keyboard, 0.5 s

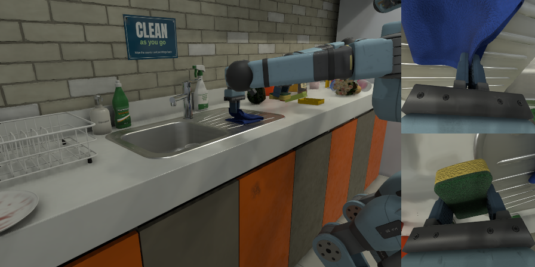R 414 204 1377, -20 98 8, -76 -10 -65, 55. L 156 253 1242, -1 100 -2, -78 -2 -63, 5. Camera 1228, -1 28 96, 100 4 0

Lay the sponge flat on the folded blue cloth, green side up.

R> x1 L> d5 r10 w4 x5
